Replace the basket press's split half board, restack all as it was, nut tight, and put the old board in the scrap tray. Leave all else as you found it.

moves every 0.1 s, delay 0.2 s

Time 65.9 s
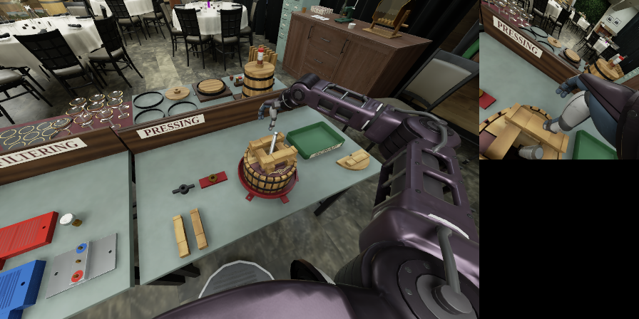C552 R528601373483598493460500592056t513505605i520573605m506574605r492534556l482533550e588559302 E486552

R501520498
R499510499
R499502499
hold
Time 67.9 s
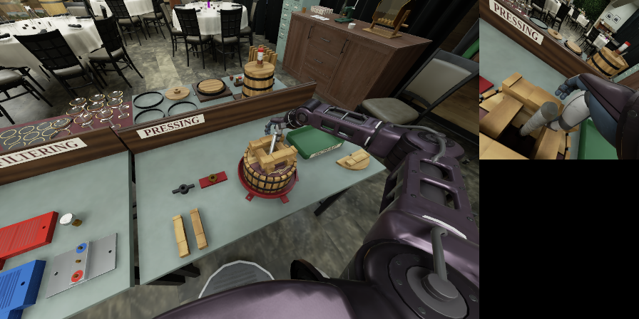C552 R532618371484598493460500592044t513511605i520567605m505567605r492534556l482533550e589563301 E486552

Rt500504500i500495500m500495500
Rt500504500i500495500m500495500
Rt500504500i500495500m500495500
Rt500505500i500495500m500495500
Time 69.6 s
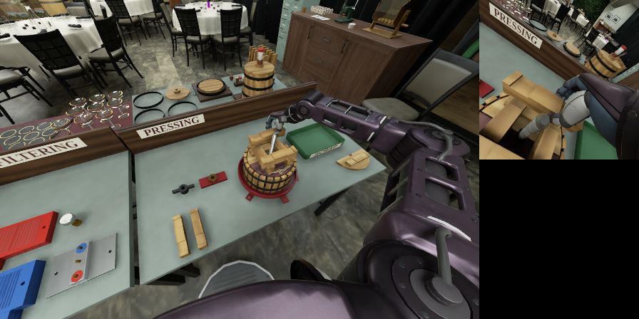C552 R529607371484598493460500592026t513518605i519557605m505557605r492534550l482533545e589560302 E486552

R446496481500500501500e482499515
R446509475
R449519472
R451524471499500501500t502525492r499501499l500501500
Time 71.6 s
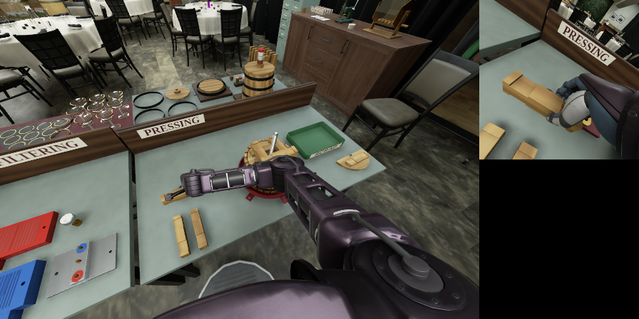C552 R443649323480598492460500592026t513518605i520557605m506557605r491535547l482535543e528595308 E486552

R491506493
hold
hold
hold
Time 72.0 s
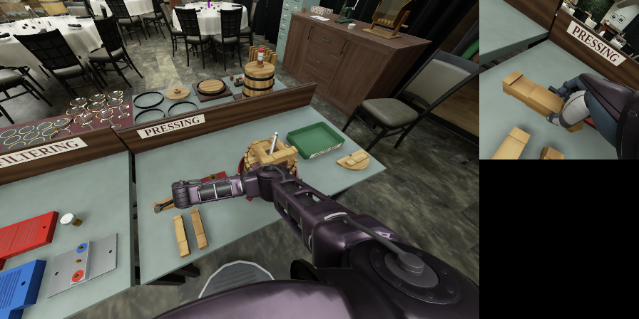C552 R437652319480598492460500592026t513518605i520557605m506557605r491535547l482535543e523597306 E486552

hold
hold
hold
R500500500
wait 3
R501512499
R501523499499501500500
R501528499
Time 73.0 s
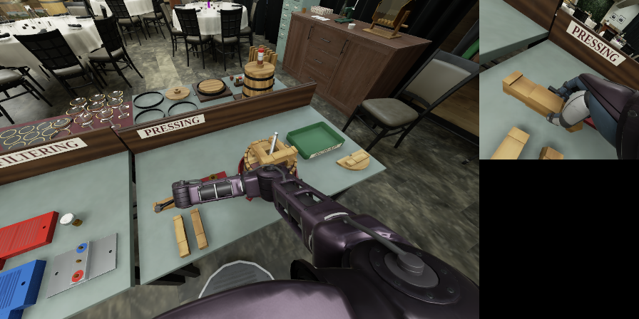C552 R438652320480598492460499592026t513518605i520557605m506557605r491535547l482535543e523598305 E486552

R500523499
R500518500
R500514499
hold
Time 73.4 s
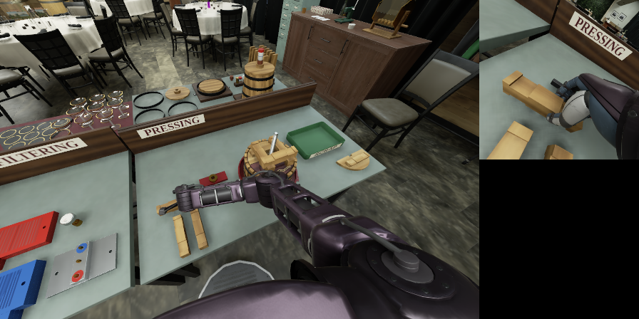C552 R438661320480598491461501592026t513518605i520557605m506557605r491535547l482535543e522601302 E486552

R500503499
hold
R500501500
hold
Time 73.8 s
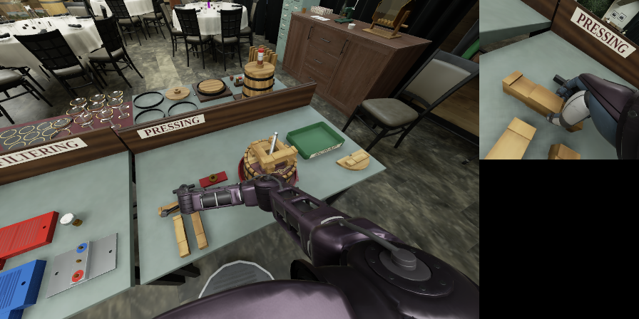C552 R438665320480598491461500592026t513518605i520557605m506557605r491535547l482535543e522603301 E486552

R499500500
hold
hold
R500500499
R500500499
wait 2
R499500500
Rt501518496i500491498m499491497
R500500500500500499500t500505499i500497499m500497499
R500501499501500498500t500499500i500501500m500501500
R500501499t500497500i499504500m500504500
Rt500496500i499506500m500506500
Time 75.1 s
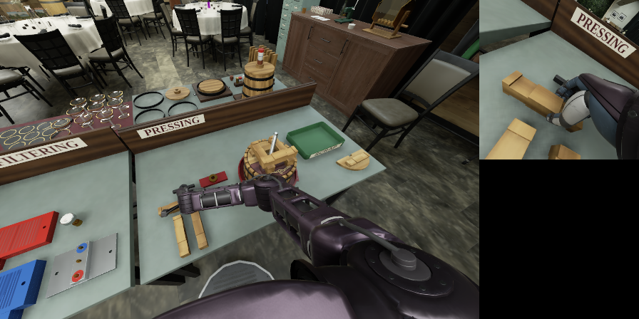C552 R438665320481598491461501592028t513517605i520557605m505557605r491535547l482535543e521602301 E486552

Rt500490500i500513500m500513500r500499504l500499503
Rt500492500i500509500m500510500r500499503
Rt500496500m500506500r501498504l500498505
R500499499t500499500i500502500m500502500r500499504
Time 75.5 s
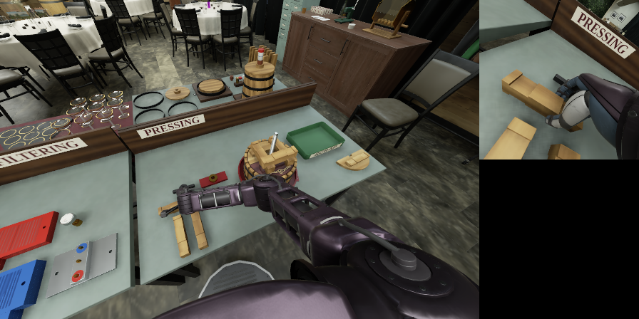C552 R438665320482598492461500592044t513510605i519567606m505567606r491535549l482534544e521603301 E486552

R500488499500500501500t500497500i500504500m500504500l501499503
R501475500r500501503
R507462501499500501500r500500502l501500501
R515457501m500501500l500500501e521482519
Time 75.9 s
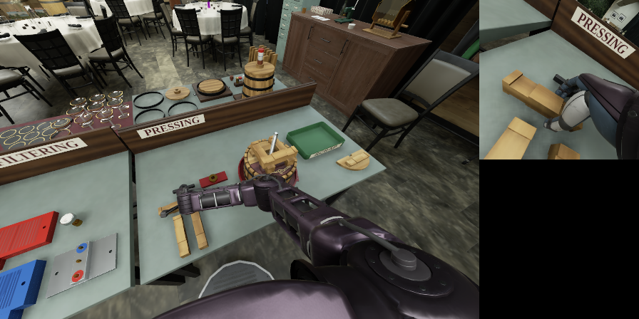C552 R438662319481598492461500592052t513507605i520572606m505572605r491533554l482533549e522602302 E486552

R528455503r500500501l500500501
R539456504
R548459506
R552462507e552477512
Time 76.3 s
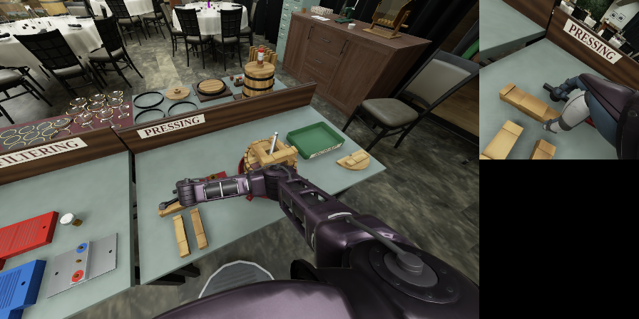C552 R443649320480598491461500592056t513505605i520573606m506574605r492533555l482533550e529597307 E486552

R553465508501499499500e553474509
R554467509e555472505
R556469510
R557471510500500499500
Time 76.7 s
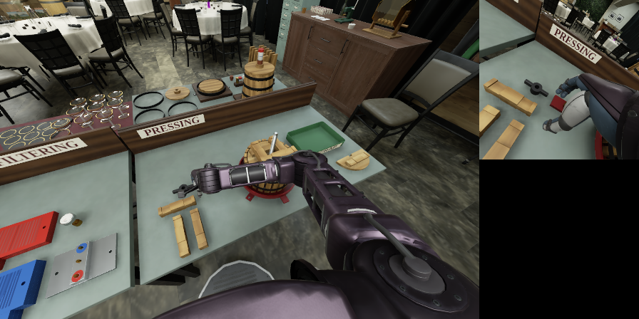C552 R462634323480598492461500592056t513505605i520573606m506574605r492534555l482533550e548588312 E486552

R558472510500500498500
R557472508
R556471507e554466478
R556470506500500499500
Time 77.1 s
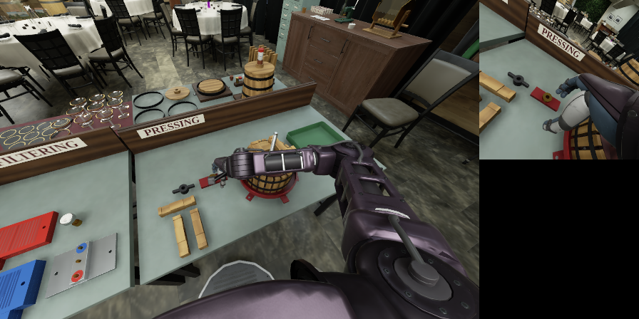C552 R486621328482598492460500592056t513505605i520573606m506574605r492534556l482533550e574576308 E486552

R556470507
R556471508500500499500
R557473512
R556476515501500499500
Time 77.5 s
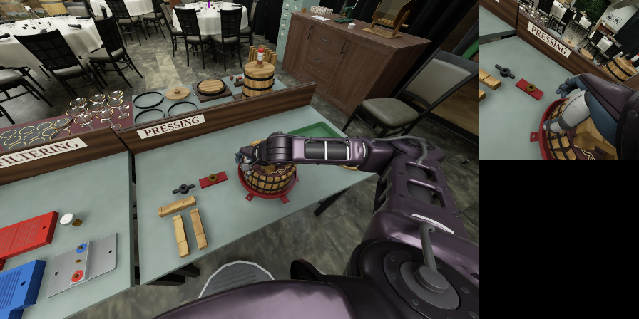C552 R507610331482598493460500592056t513505605i520573606m506574605r492534556l482533550e593563297 E486552

R556481522
R553487527
R545500533
R534513535
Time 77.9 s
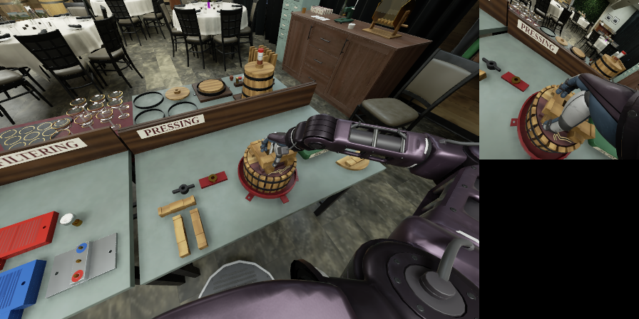C552 R529602337483598494460499592056t513505605i520573606m506574605r492534556l482533550e604556283 E486552

R519523530
R507527520500500499500
R500520509
R499510502
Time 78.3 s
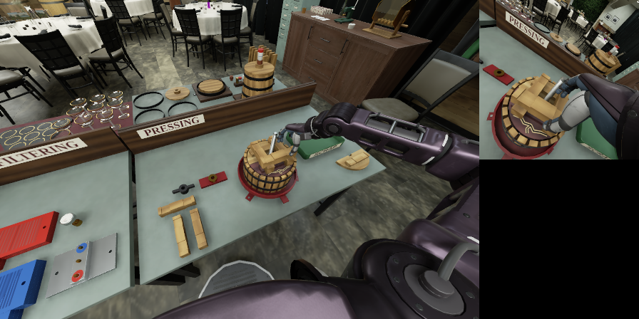C552 R541606348483598493460499592056t513505605i520573606m506574605r492534556l482533550e604556282 E486552

hold
hold
hold
hold
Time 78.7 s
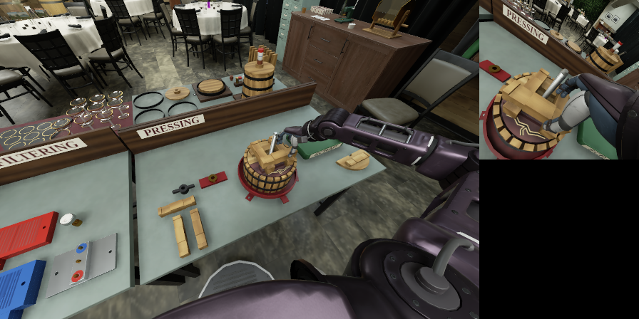C552 R541611351484598493460500592056t513505605i520573606m506574605r492534556l482533550e603558284 E486552

hold
hold
R498499500
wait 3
R499509499t500502500i500498500m500496500
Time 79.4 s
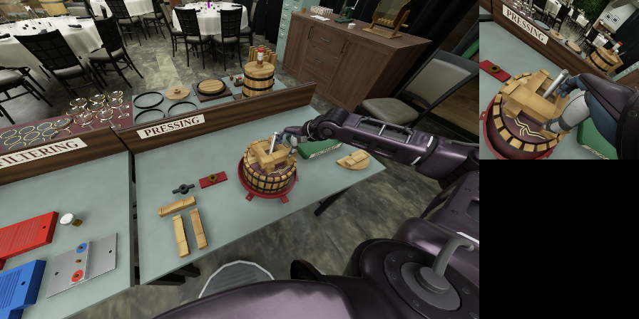C552 R541611351484598493460500592056t513505605i520573606m506574605r492534556l482533550e603558284 E486552

R500518499t500504500i500496500m500495500
R500522499m500495500
R500519500t500503500i500496500m500495500
R499511499t500503500i500496500m500495500
R499505499t500503500i500496500m500495500
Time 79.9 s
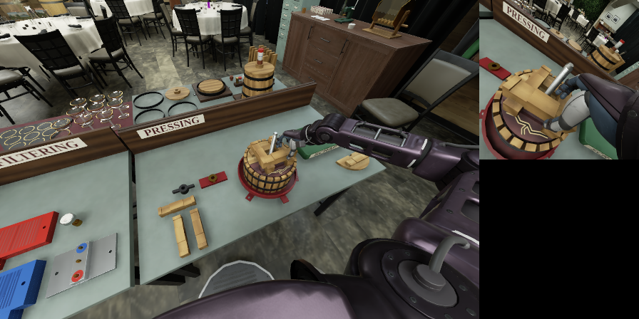C552 R541616351484598493460500592049t513508605i520570606m505570605r492534556l482533550e603560285 E486552

Rt500504500i500495500m500495500
Rt500504500i500495500m500494500
Rt500504500i500494500m500494500
Rt500504500i500494500m500494500
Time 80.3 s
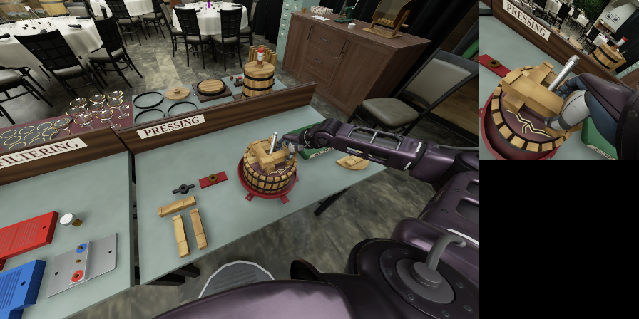C552 R541619351484598493460500592039t513512605i520565606m505563606r492534556l482533550e603561285 E486552

Rt500505500i500494500m500494500
Rt500505500i500494500m500499500
Rt500501500i500494500
Rt500506499i500497499m500496498
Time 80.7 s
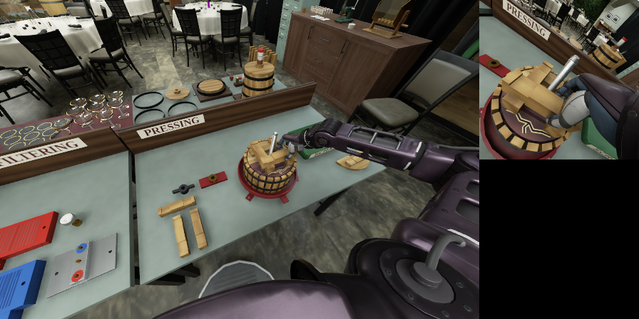C552 R541619351484598493460500592030t513515605i520558606m506558606r492534556l482533550e603561285 E486552

Rt501515497i499493498m499491497r500500498l500500498
Rt502524493i499489496m499487495l501500498
Rt502525492i499488496m499487495r500500497
Rt502526492i499487496m500486495l501501498
Rr500500498l501500498
Ri498487496r500500498
Rm499487495r500500498l500500498
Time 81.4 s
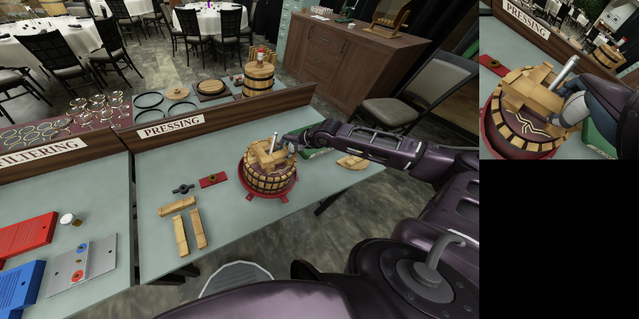C552 R541619351484598493460500592026t513517605i520556605m506556605r492534552l483533547e602561285 E486552

hold
R499494499r500500498l500500498
R499485499
R499475499r500500498l500501498
R498470497
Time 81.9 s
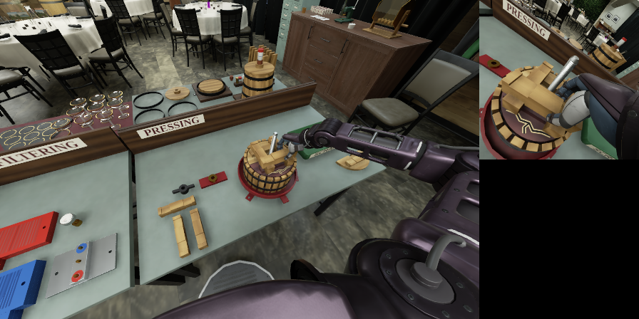C552 R541617351484598493460500592026t513517605i520556605m506556606r492534550l482533545e603560284 E486552

R493467492
R482469483
R469476476r500501499l500501499e500492503
R458490473
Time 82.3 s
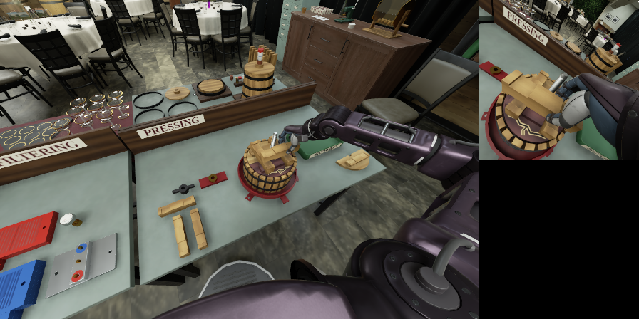C552 R539606348484598493460500592026t513517605i520556605m506556606r492534548l482534543e604557283 E486552

R450502475499500501500
R446513479
R445519485r499501500
R445523489500499501500
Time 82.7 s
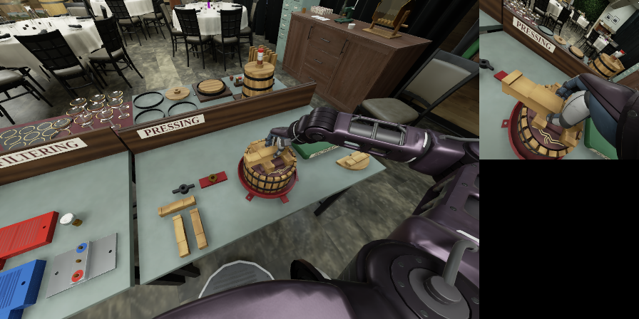C552 R522605339483598493460500592026t513517605i520556605m506556606r492534547l482535543e599558291 E486552

R446527491500499502500
R448531493
R452535495499500501500
R455539497499500501500
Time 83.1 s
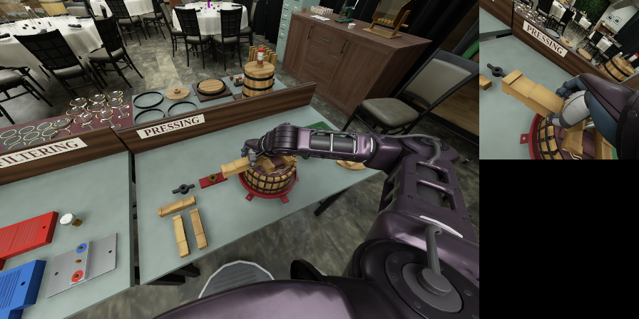C552 R502615335482598492460500591026t513517605i520556605m506556606r491535547l482535543e586568303 E486552

R460543499e464530512
R464548500500500501500e466531507
R469550501e469530502
R474552502501501501500e471531498
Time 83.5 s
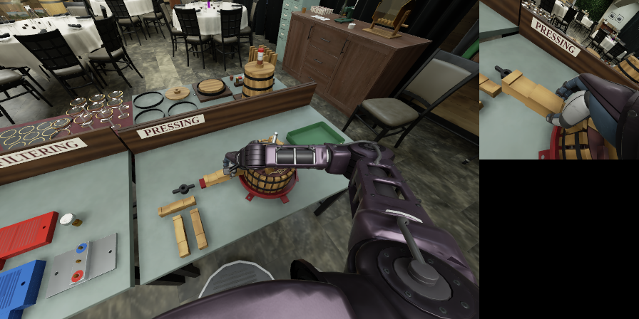C552 R488629335481598491460501591026t513517605i520556605m506556606r491535547l482535543e575577307 E486552

R479548503
R485539502
R490526501
R495513500
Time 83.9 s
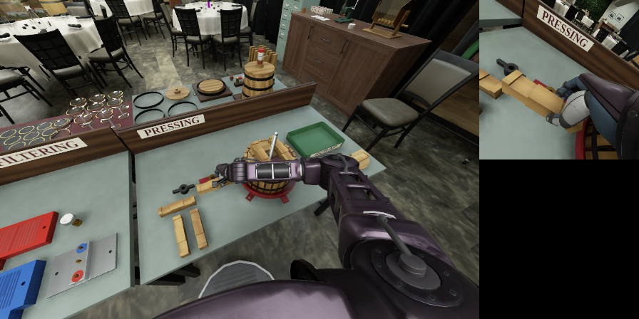C552 R478649336480598492460500592026t513517605i520556605m506556606r491535547l482535543e561590307 E486552

hold
hold
hold
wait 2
R500500499
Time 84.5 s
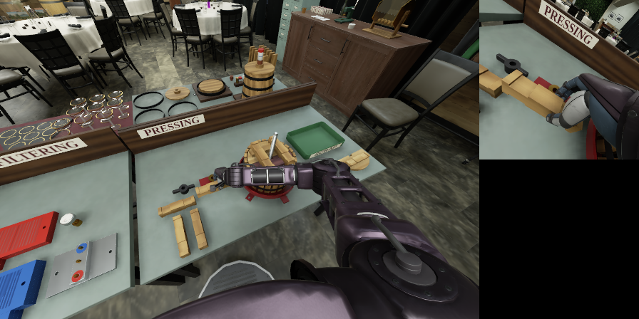C552 R477653336480598492460499592026t513517605i520556605m506556606r491535547l482535543e559593307 E486552

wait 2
R500499500
hold
R500500500
R500510500
R500522500499500500500
R500527500
R500524501
